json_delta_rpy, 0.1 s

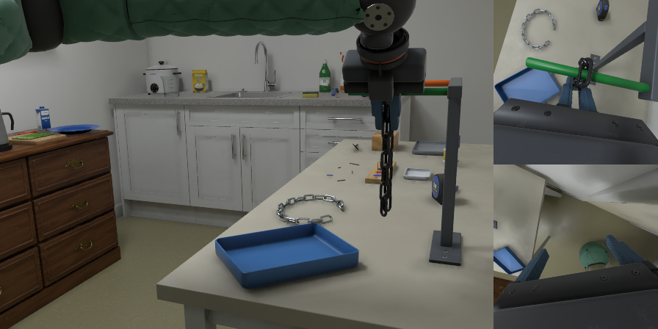R 859 140 1198, 0 0 -100, 0 -100 0, 110. L 813 637 1066, 32 47 -82, 82 -57 -1, 12. Camera 446 -67 1173, 19 96 -22, 98 -20 -3

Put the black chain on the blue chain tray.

{"left": {"position": {"x": -1.6, "y": -1.5, "z": 1.7}, "rotation": {"roll": -0.1, "pitch": -0.3, "yaw": -0.2}, "grip": 0.00}}
